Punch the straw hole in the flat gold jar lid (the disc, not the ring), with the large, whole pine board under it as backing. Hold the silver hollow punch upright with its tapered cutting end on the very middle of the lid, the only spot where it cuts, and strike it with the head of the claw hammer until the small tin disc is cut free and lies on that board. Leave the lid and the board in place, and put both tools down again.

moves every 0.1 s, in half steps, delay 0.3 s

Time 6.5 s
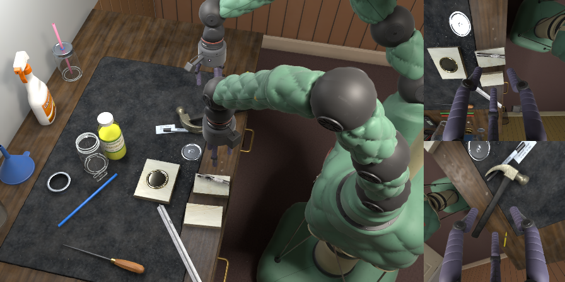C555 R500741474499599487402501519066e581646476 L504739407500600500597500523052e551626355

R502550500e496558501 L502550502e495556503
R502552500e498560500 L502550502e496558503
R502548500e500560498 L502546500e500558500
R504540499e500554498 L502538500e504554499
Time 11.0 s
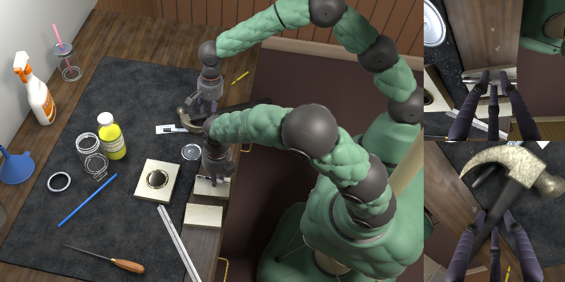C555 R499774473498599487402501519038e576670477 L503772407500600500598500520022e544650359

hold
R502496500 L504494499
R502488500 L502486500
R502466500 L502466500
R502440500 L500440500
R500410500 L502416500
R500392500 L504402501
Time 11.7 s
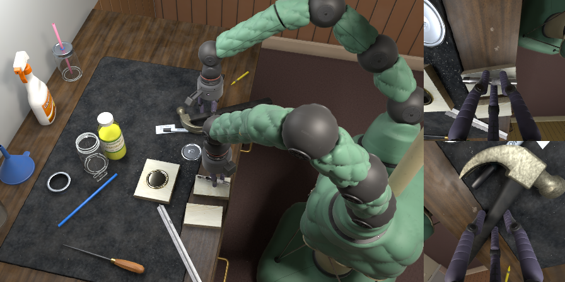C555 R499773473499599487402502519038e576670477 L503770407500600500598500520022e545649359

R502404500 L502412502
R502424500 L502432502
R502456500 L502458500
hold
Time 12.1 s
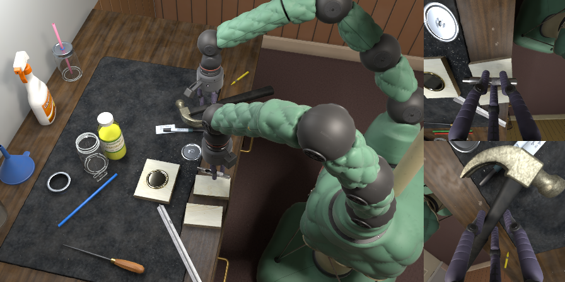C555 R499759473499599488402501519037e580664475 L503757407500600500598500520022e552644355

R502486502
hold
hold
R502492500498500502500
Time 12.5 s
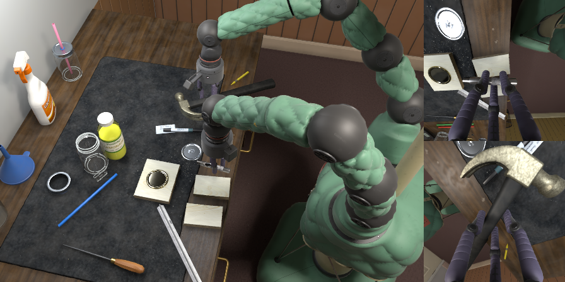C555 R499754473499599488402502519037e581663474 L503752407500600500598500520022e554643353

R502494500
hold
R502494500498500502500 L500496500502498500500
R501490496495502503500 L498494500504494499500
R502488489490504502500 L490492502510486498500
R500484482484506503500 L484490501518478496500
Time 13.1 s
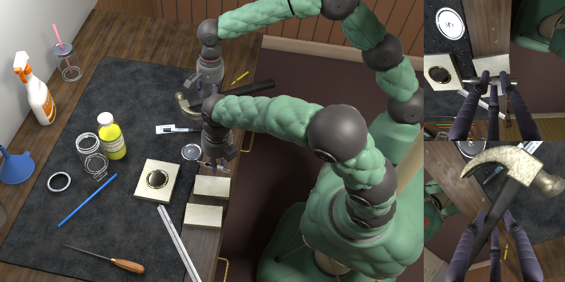C555 R499754473499599487402501519037e582663475 L503752407500600500598500520022e554643353

R499482476480508502500 L478488500524472495500
R498478470474510503500 L474486501529468494500
R499476465470512504500 L472486502529466492500
R499474464468512504500 L469486500531464492500
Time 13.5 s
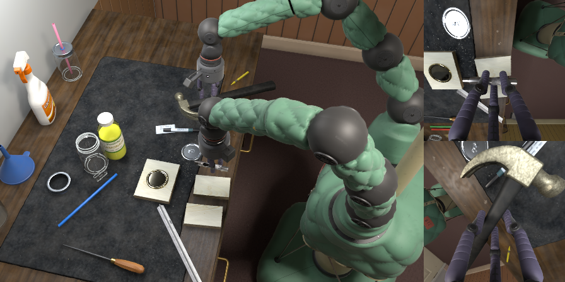C555 R498753470498598481402502522037e582663475 L501751407502600508595496530022e554643351

R499474464468512502500 L469486500531464490500
R499474464468512502500 L469486500530466488500
R496474462468514502500 L470488502530466486500
R497474464468514502500 L470488502529466484500
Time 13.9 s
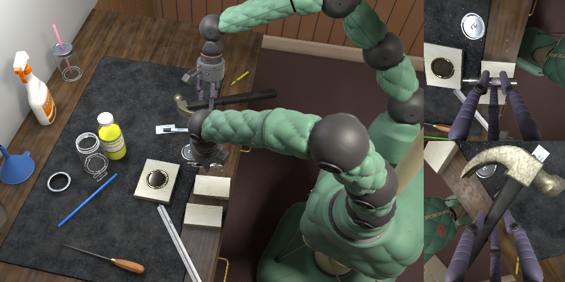C555 R498750464495594465404505528037e583662477 L496750407503597525587485546022e554644348

R499474464468514502500 L470490502529466484500
R499474464468512502500 L469488500529468484500
R499474464468512502500 L469490500529468482500
R499472464468512504500 L469492500529470480500
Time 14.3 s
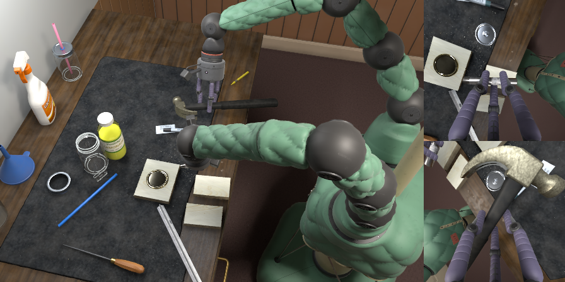C555 R497747458491586450406510534037e584663479 L490748408505591542575469558022e552645345

R497472466468512504500 L470492502528470478500
R497472466468514504500 L470492502528470476500
R499474465468514502500 L470492502528472476500
R499474464468512502500 L469496500529472474500
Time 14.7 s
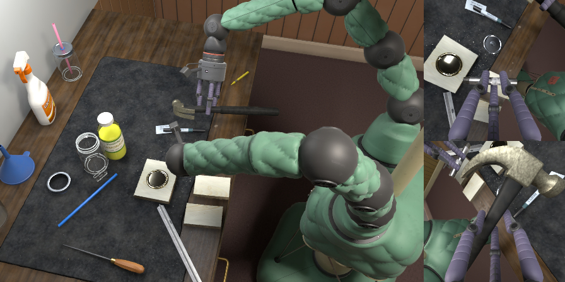C555 R496744452486576436409515538037e585663480 L485747408506582557560451564022e548648344

R499474464468512502500 L469496500529474474500
R497474466468512502500 L471498500529476472500
R497474466470512502500 L471498500529476470500
R497472466470512504500 L471500500529478470500
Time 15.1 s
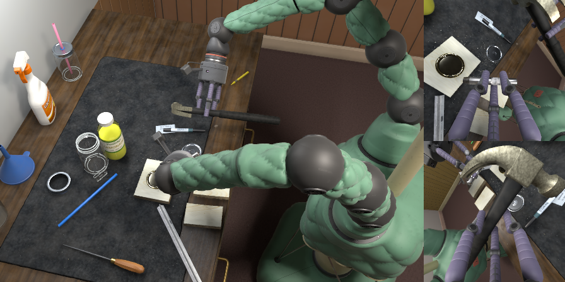C555 R495741446480563425412521541037e586663481 L479747408507571570541433563022e543652342

R499474465468512504500 L469500500529478470500
R499474465468514502500 L469500500528480468500
R500472467468514502500 L469502500528480466500
R499472465468512502500 L471504500528482466500
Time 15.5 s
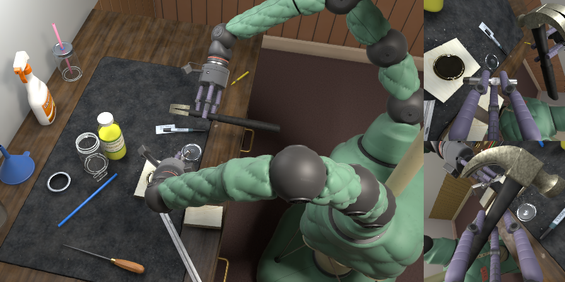C555 R494737440474549417414528543037e587663482 L474748408509557582521419555022e536658341

R497472466468512504500 L471506500528484466500
R497474466468512504500 L469504500528486466500
R498474468468512502500 L469506500527486464500
R500474467468512502500 L471506500527488464500
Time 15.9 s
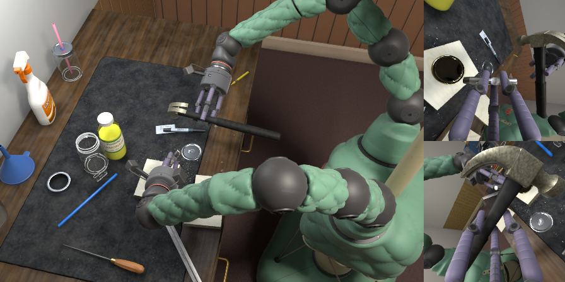C555 R494734434467534412417535544037e587664482 L469749408509542590498409542022e529666339

R500474467470512502500 L471506498527490464500
R499474465470512504500 L471506498527492464500
R498474468470512504500 L471508500527494464500
R498476472472510504500 L471508500527494464500
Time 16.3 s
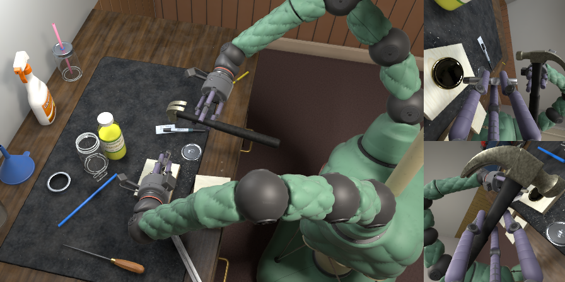C555 R493730428460518410420542543037e586665481 L464750407510525596477407527022e522675338

R500480478478508502500 L475508499524494467500
R501482484484506503500 L482504500519496474500
R504486489490504502500 L490500500513496483500
R503490495
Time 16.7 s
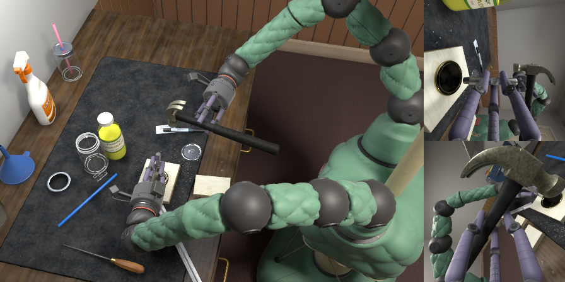C555 R492727424454503411423548541037e585666480 L458752407510509599457410512022e515686338

hold
L502496500500500500500
hold
hold
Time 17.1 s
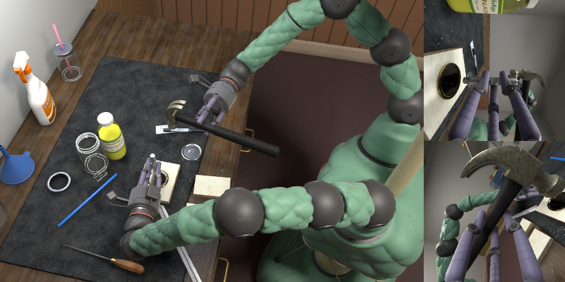C555 R492726422453500412423550541037e584666480 L457753407509502600450413507022e514689338

hold
hold
L502494502
R504492501
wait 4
R498494490 L504502499
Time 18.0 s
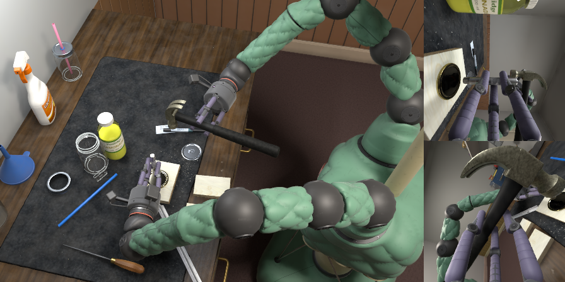C555 R492726422453500412423550541037e585666480 L457753407509503600451413507022e514689338

R492494479 L504508499
R479494457 L504518499
R469496439 L504524499
R462496422 L504524499
R458496415 L504520499
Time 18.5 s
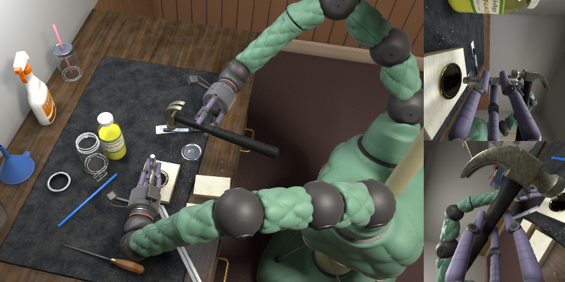C555 R490726419453499412423550541037e583666478 L457754407509503600451413507022e513690338

R458494415 L504512499
R461494418 L504506501
R470494435500502502500 L504502501
R478494451
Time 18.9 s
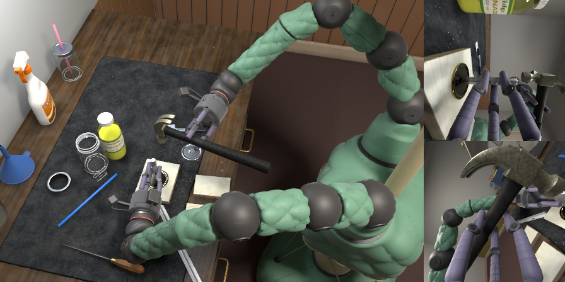C555 R483726406453500412423550540037e577668470 L457758407509503600451413507022e512693338

R489494474
hold
hold
hold
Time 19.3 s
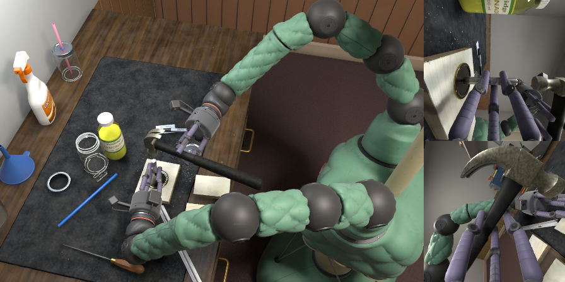C555 R479726397452500412424550541037e573669464 L457759407509502600451413506022e512693338

R500350500
R500246500
R502328502
R508544500
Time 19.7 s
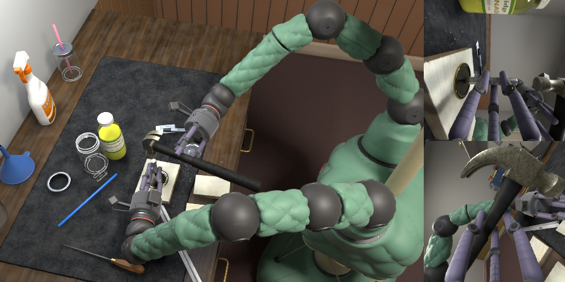C555 R478724396452500412424551541037e574668464 L457759407509502600451413506022e512693338

R502742500
R496824501e362676516
R502740502
R506540501
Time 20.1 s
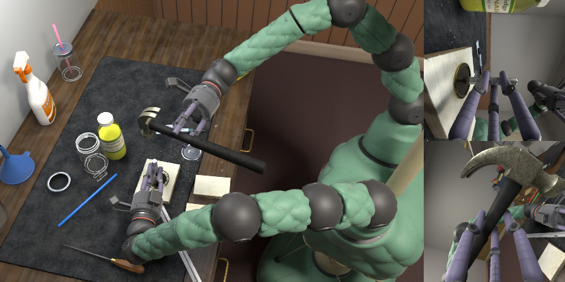C555 R478715396453500412423549541037e577664463 L457759407509502600451413506022e512694338

R509366502502502487461
R508246500
R506174501
R508316500
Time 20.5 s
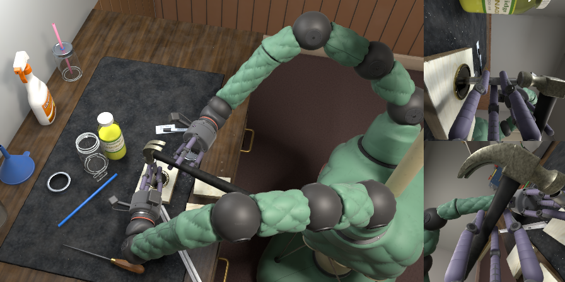C555 R478735397453498412422547541037e569675464 L457759407509502600451413507022e512694338

R506532501
R502724500
R498814500
R502768502
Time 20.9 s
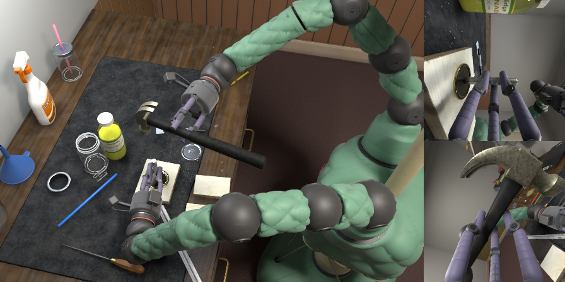C555 R478702397452501412424550542037e583658463 L457759407509502600451413507022e512694338

R506578501
R509392502
R509330502
R506344501
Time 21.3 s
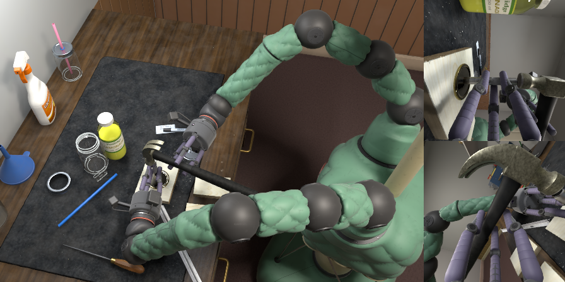C555 R477739396453496412420544540041e566679464 L457759407509503600450413507022e512694338

R506412501
hold
hold
R502490502499500504500
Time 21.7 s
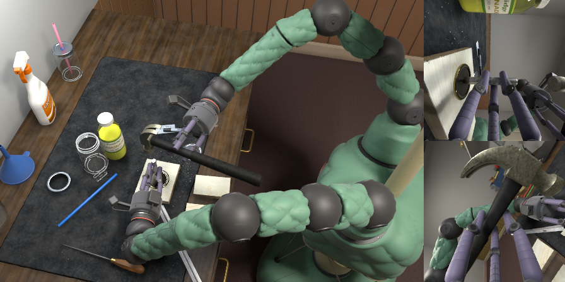C555 R478718396453501412424550541037e576665464 L457759407509502600451413506022e512694338

hold
hold
hold
L502494502
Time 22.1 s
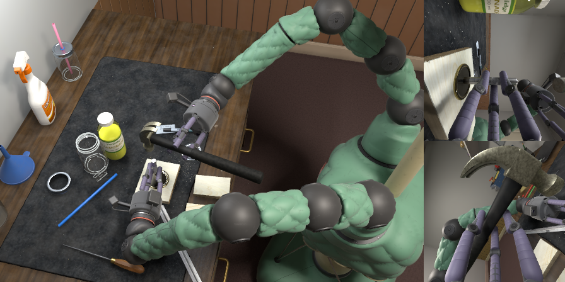C555 R478717396452500412424550541037e577665463 L457759407509502600451413506022e512694338

L504490501
L506490501
L508492500
L508498500
L504502501
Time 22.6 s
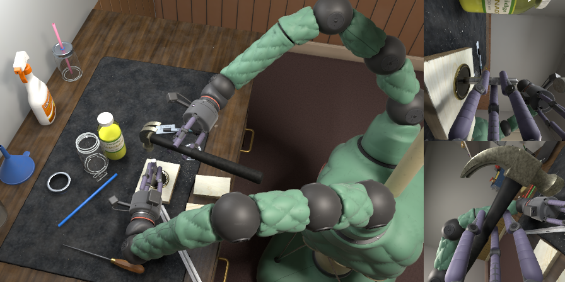C555 R478717397452500412424550541037e577665464 L457758407509503600450413507022e512693338

hold
L502500502
hold
hold
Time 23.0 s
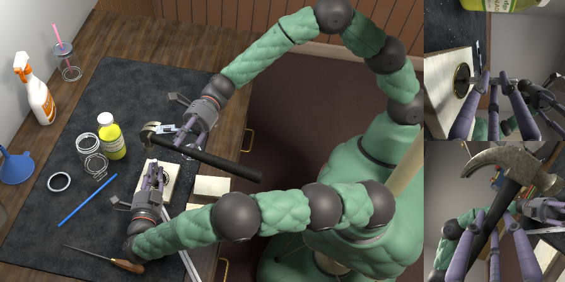C555 R478717397452500412424550541037e577665464 L458759407509502600451413507022e512693338

R491386508
R484314513
R492398510
R508586500
R519766492
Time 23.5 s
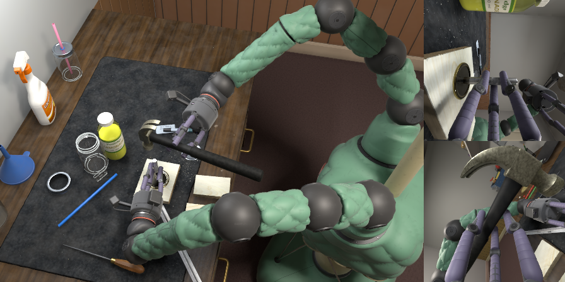C555 R476705397452500412424551541037e581660463 L458759407509502600450413506022e512693338

R522840489498500500500
R521714492
R508490500
R497346507501502484500
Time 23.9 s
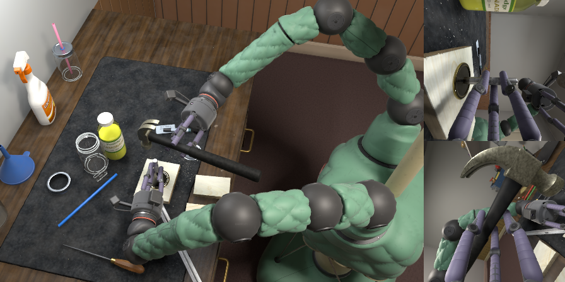C555 R478731397453500412423550541037e571673464 L458759407509502600450413506022e512693338

R495330507 L502500500
R497372505
hold
hold
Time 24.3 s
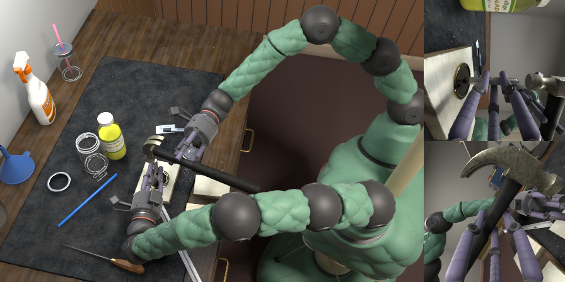C555 R477722397453499412423548541037e574668464 L458759407509502600450413507022e512693338

hold
R489384508
R482316512
R491410508
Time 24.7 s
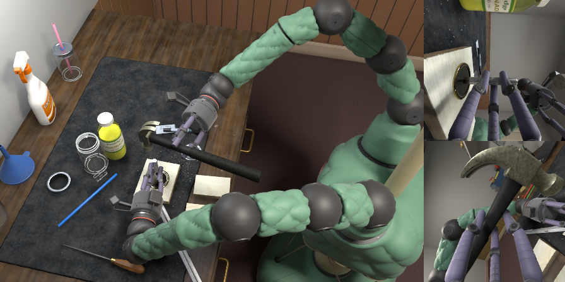C555 R477717397453501412424550541037e577665464 L458759407509502600450413506022e512693338

R513608495e454546505
R526784487e396626511
R531854483e368682512
R527720491
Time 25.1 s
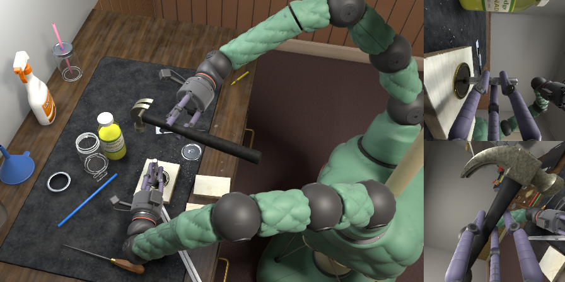C555 R476705398453501412423549542037e580661463 L458759407509502600451413507022e512693338

R508492500
R490322512
R475192517
R478188515
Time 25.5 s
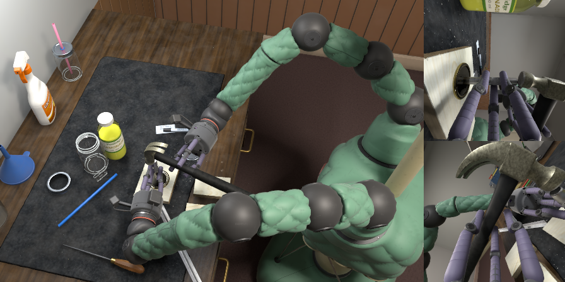C555 R479740396454496411419542541044e566679465 L458759407509503600450414507022e512693338

R499392506
R517628494
R528796486
R533842483
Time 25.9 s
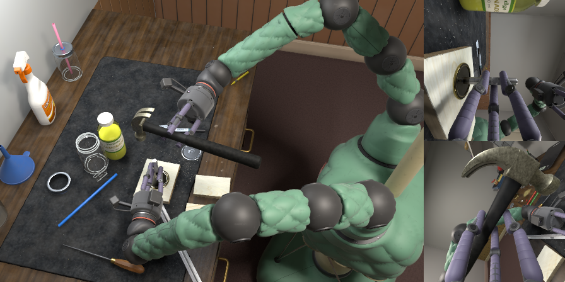C555 R475700398453500412423549541037e581659463 L458759407509502600451413507022e512693338

R523674491
R503448504
R487292515
R475172519
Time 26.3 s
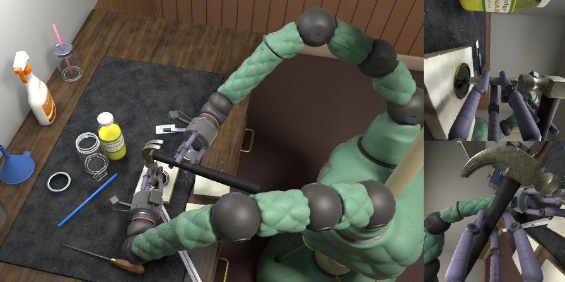C555 R478740396454495411418541540043e566680464 L458759407509503600450413507022e512693338

R481216516
R505440503
R521668492
R529814484
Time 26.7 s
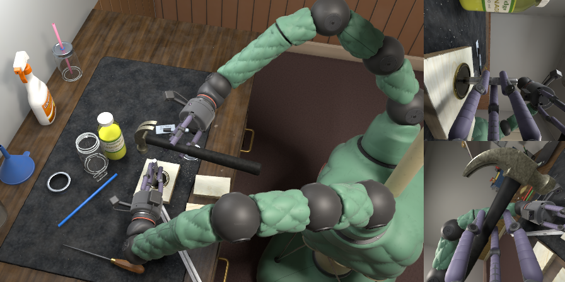C555 R475703398453500412423549541038e580661463 L458759407509502600451413506022e512693338

R531820483e380672510
R519630494
R499400506
R488324511
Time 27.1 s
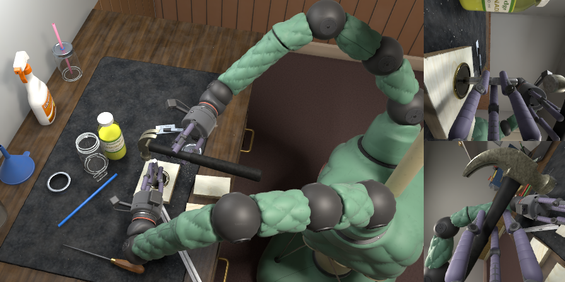C555 R478739397453500412424550541037e568677464 L458759407509502600450413506022e512693338

R490332510
R499412504
hold
hold
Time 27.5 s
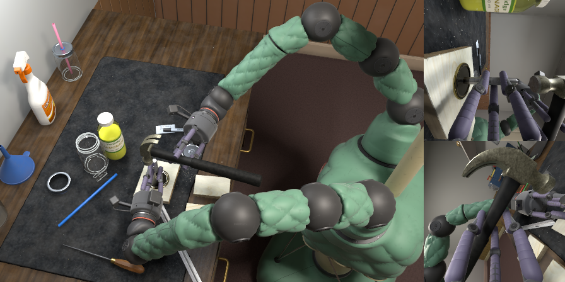C555 R477723398452501412424550542037e574667464 L458759407509502600451413506022e512693338

hold
hold
R505482503502500508500
R517432513514500530500
